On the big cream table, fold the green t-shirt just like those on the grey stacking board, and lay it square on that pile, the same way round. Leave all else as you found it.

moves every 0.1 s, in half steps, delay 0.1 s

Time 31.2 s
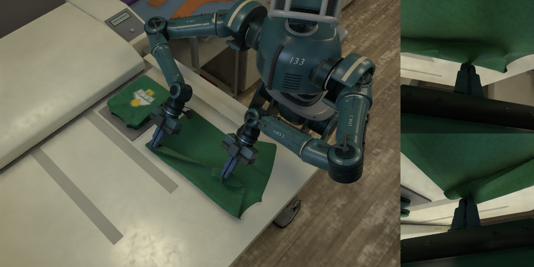C554 R447776438450571452569500428003e452730536 L506771403451574453569500428003e584712376

R489486489491500509500 L471462473495500507500e504476502
R487488487491500509500 L469464469495500507500
R487490487493500509500 L466468467493500507500
R486490485493500509500 L464474468495500507500
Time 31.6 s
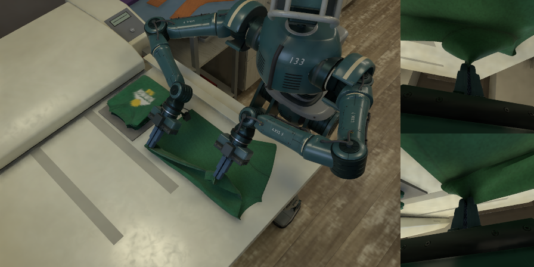C554 R445773435445565447569500428003e452731536 L499763397448569450569500428003e584708376

R484492486491500509500 L466480467495500507500
R486496485493500507500 L468484467495500507500
R489496487495500507500 L471488471494500505500e494494503
R489496489494500505500 L475492476496500502500
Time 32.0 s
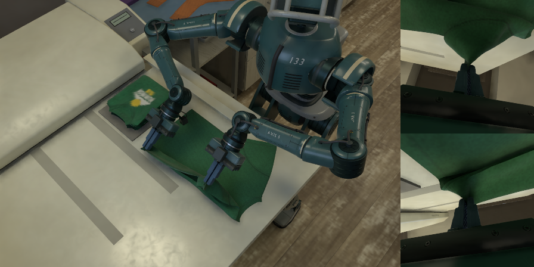C554 R441772432441559444569500428003e452732535 L492759390445565447570500428003e583708376

R493500495496500502500 L485496488498500502500
hold
hold
hold
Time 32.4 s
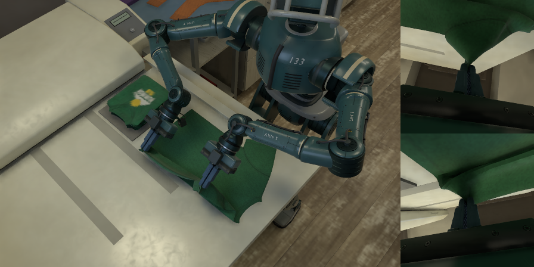C554 R441772431441557443569500427003e452732534 L490759388445564446569500428003e583708377

R500500500
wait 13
R498498498 L496496496
R493494495 L491492491
R491492493 L489488487
R491492493 L486486485
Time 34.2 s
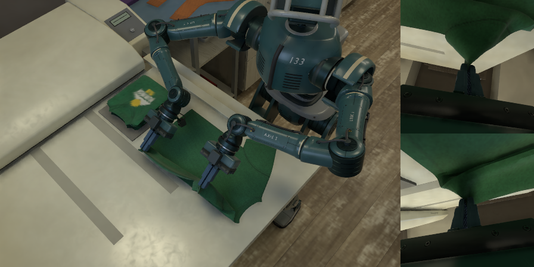C554 R440771431441557443569500427003e452732534 L489757387445564447570500428003e582707377

R491492493500498500500 L484486484
R489492491 L484486482
R489492491 L486486483
R491492493 L486488485502502500500
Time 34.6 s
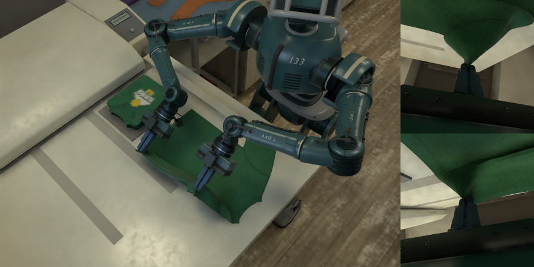C554 R438769429441557443569499428003e452731533 L485754383445564446570500428003e582706377

R493492495 L489490487
R493494495 L491490489
L493494495
hold
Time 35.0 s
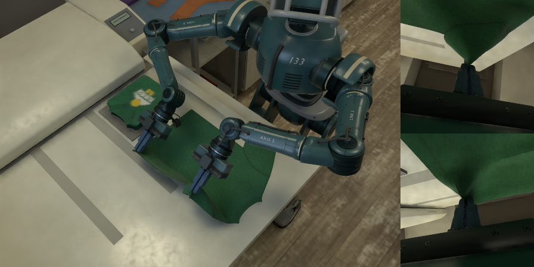C554 R436768427441557443569500428003e452730532 L483752380445565447569500428003e582706377

hold
hold
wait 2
R500500500502500500500
R500500502 L504502502
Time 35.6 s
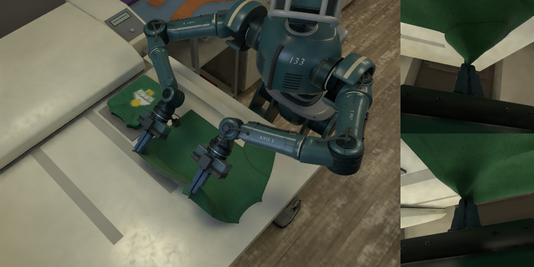C554 R436767427441558443569500428003e452730532 L483752380445565447569500428003e582706377

R504500504 L509504507e504494500
R509500507 L516506514498500500500e506494499
R509500509500500502500 L518508518e508500497
R509500509 L520510520e506502497
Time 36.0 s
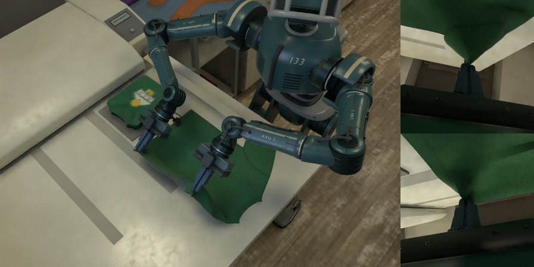C554 R437767429441557443569500428003e452730533 L486753383444564447569500427003e583706377

R511502511 L520512520498498502500e504504498
R511504511 L522516522e504506498
R511504511 L522518522e504506498
R511504511 L522518522e504504498
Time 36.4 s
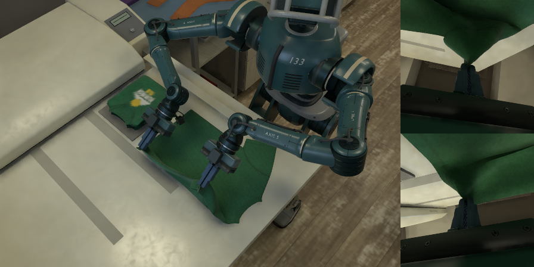C554 R440768431441557443569501428003e452731535 L490757388444563446569500428003e584707377

R513506509498500500500 L520520522498500502500
R511508509 L520522520
R509508509 L518524518498500500500
R509506509 L518526516498500500500
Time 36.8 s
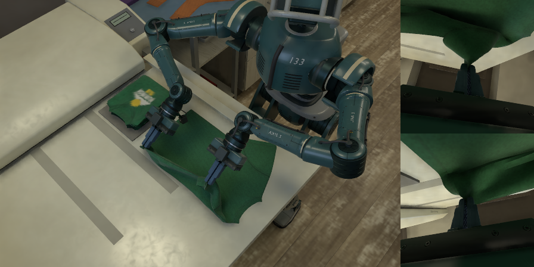C554 R442770433441557443569500428003e452732536 L495761392443562445569500428003e584709376

R509508507 L516528516498500502500
R509510507500500502500 L514528515
R507512507 L511526513
R507512505 L511526511498500500500
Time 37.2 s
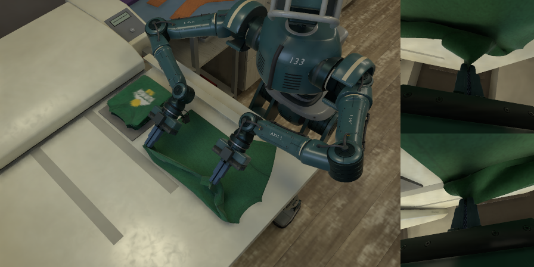C554 R444772435440556443569501428003e452733537 L498767396443561445569500428003e583713376

R507510505 L509526509
R504510504 L507528507498500502500e490512503
R502512504 L505526506
R502512504 L505522506
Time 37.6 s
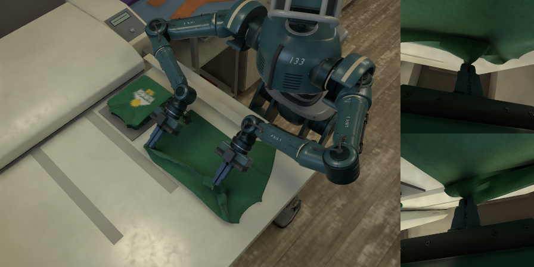C554 R445774436440556443569501428003e453734538 L500773397442559444569500428003e581716376

R502510502 L504520504
R502506500 L502516502498500500500
hold
L500502500
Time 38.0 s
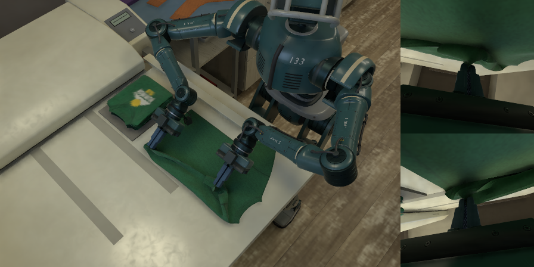C554 R445776436440556443569501428003e453734538 L500777398442559444569500428003e581718376

hold
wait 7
R502500504500500500510 L502500502500500500510
R505500506500500500519 L504500504500500500519
R507500507 L507500507
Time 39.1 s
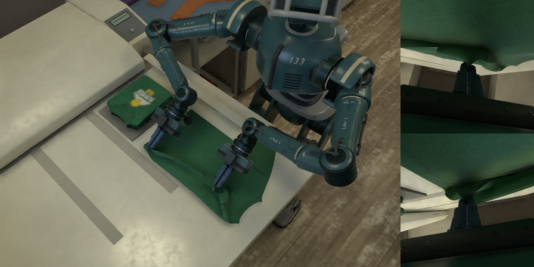C554 R446776437440556443569501428014e453734538 L501777398442559444569500428014e581718376

R509500509500500500512 L509500509500500500512
R511500511 L513500513
R516500514500500500505 L516500514502500500505
R520498518504500496500 L520498518506500495500
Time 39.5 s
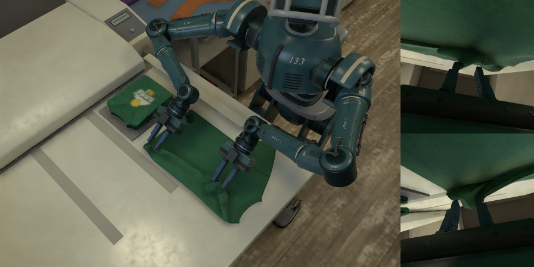C554 R448776439440556443569501428034e453735540 L503777401442559444569500428034e581719376

R524496522509500491500 L522496522509500491500e504490500
R525492524511500489500e497480506 L525492526509500489500e502482498
R527486525511500489500 L527486527511500489500e504482500
R527478527511500489500 L527478527511500489500
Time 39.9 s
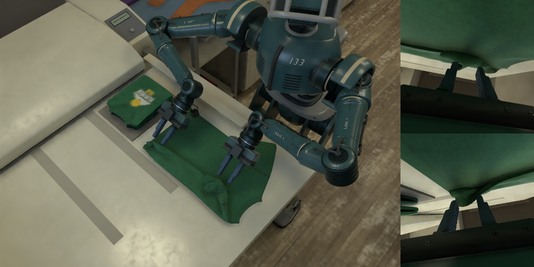C554 R453774444444563447569501428035e453731542 L508775406446566448569500428035e582716376

R527474527513500489500 L529474527511500487500
R525468524511502489500 L527468525511500489500
R524466522511502489500 L525464524511500489500
R522468520511500487500 L520468522511500489500
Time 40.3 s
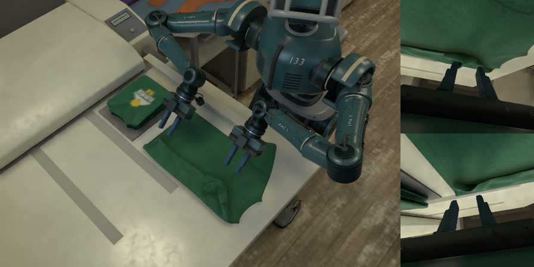C554 R460768450450572453569501428035e452726543 L515769411452575454569500428035e584711376

R518472516511500489500 L516472518511500489500
R509484509507500493500 L509484509507500493500
R504494502
L500500500
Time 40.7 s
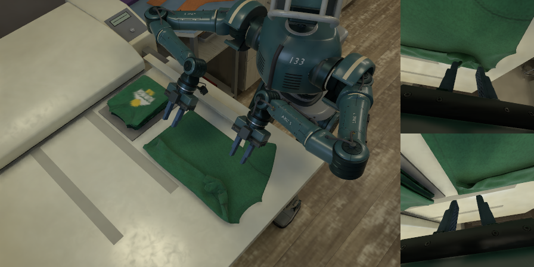C554 R463763453455578457569501428035e452723543 L518764414457580459569500428035e585709376

hold
L500500500500500500517
L496500496500506496500
L489498491499512494500e512490497
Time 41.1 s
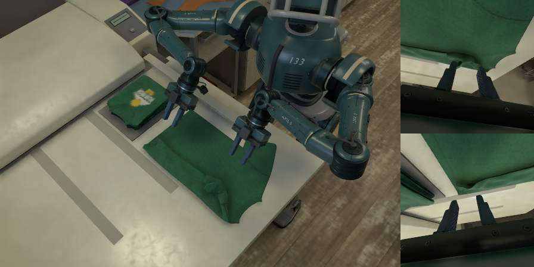C554 R463763453455578457569501428035e452723543 L517764414457581459568499427048e585709376

L487498489501516494500e518490496
L487498489501518492500
L485498488499520490500
L485498488499522490500
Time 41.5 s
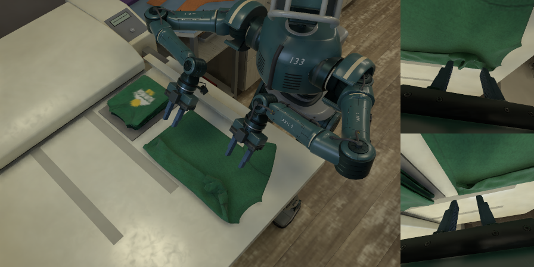C554 R463763453455578457569501428035e452724543 L514763412457583465557495418052e588707375

L485498488501524490500
L482498486501524490500
L482498486501524490500
L483500488501526488500
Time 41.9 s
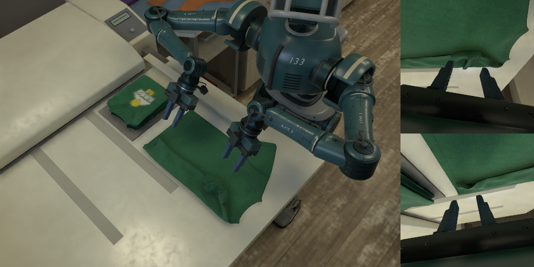C554 R463763453455578457569501428035e452724543 L510763409459587473540491409052e591707374

L480500486501528488500
L480500486501530488500
L482502486499530486500e494494503
L482502486499530486500e492494503
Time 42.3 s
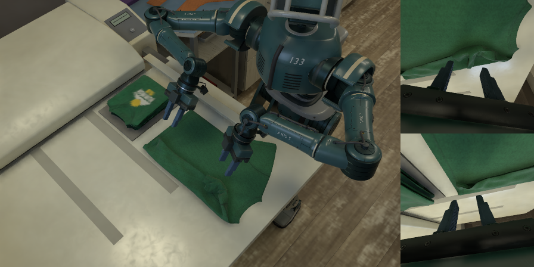C554 R463763453455578457569501428035e452724543 L506763405463591481518487402052e590707374

L483502488501530488500e490498503
L483504488501530488500
L483506488501530486500
L483506488501530486500
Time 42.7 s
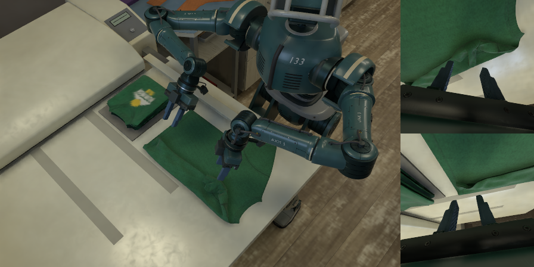C554 R463763453455578457569501428035e452723543 L502764402470595489494487401052e588707375

L485506488499530486500
L487506489499530486500
L487506489501530486500
L485508490501530488500
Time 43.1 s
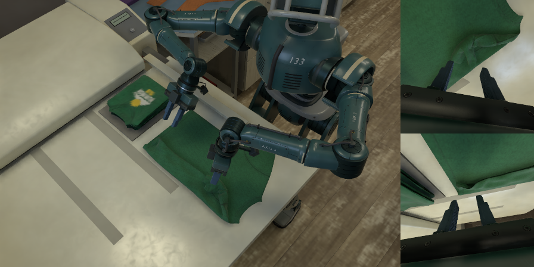C554 R463763453455578457569501428035e452723543 L499766400479598495470489405052e583708377

L487510491499528488500
L489508491499526488500
L489508493501526488500
L489508493501524490500
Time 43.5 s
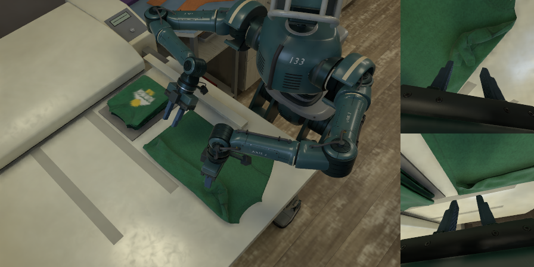C554 R463763453455578457569501428035e452723543 L496768398488599499450492414052e577710379

L491510493499522490500e477496512
L491508493499522490500e477498512
L491506495499520492500
L494508497499518492500
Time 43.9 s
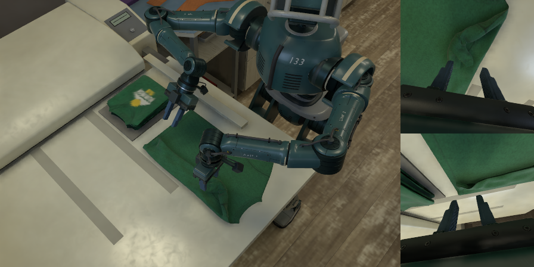C554 R463763453455578457569501428035e452723543 L494770397495600500435497424052e572711381

L496508496499516492500
L496508496501514494500
L498504498500508496500
L498502500
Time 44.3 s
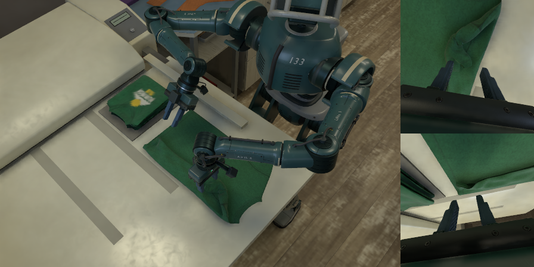C554 R463763453455578457569501428035e452724543 L494771396500600500428500431052e569712383

hold
hold
L500506498
L502514498
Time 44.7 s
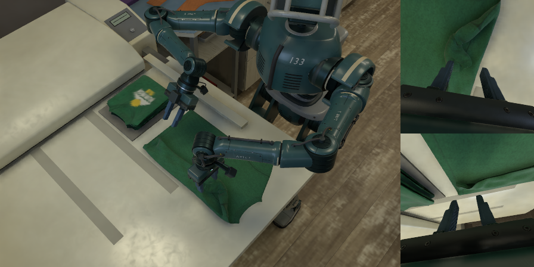C554 R463763453455578457569501428035e452724543 L493772396500600500428500431052e568712383

L502520498
L502524498
L502524496
L502524496502502500500
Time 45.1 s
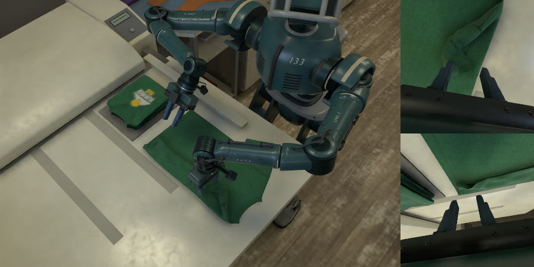C554 R463763453455578457569501428035e452724543 L494777395500600500428500431052e569715382

L502522498
L502516498500500502492
L502510500
L502504504500500500485
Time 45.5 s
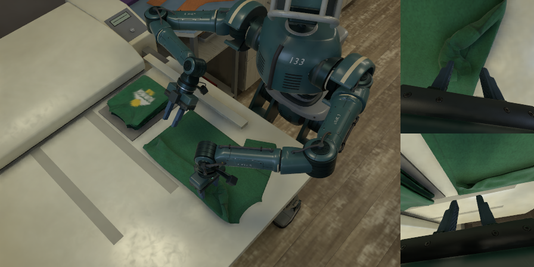C554 R463763453455578457569501428035e452724543 L494780395499600500428500431044e569717382

L503500506
L504498504500500500492
L504500502
L504500504500500500492
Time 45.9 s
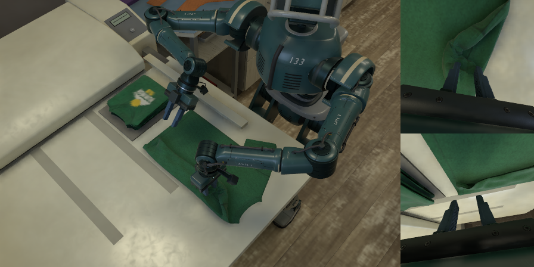C554 R463763453455578457569501428035e452724543 L495780396499600500428500431028e570717382

hold
L502500504500500500492
L504500504
L504500504500500500488e500490500
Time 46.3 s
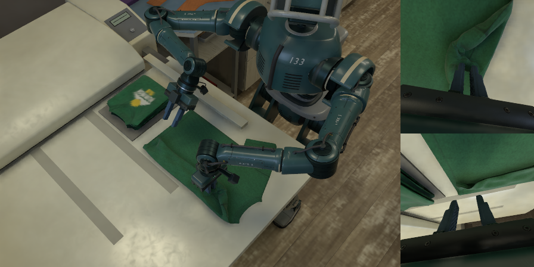C554 R463763453455578457569501428035e452724543 L496780397499600500427500431012e570717381

L504500504e500492500
L502500504
L502500502
hold
